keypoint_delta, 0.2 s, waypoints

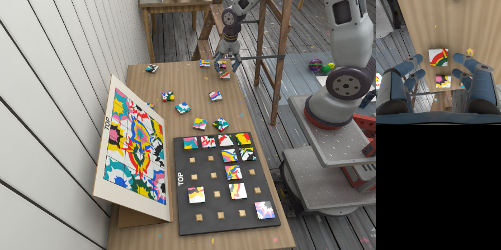R 178 682 907, 0 100 0, -100 0 5, 59, tips 18 -38 146, 18 37 146, -18 38 146, -18 -37 146. Camera 746, -1 78 63, 100 1 0

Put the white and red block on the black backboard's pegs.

R500532501505500500496500501t500500500i500500500m500500500r500500500
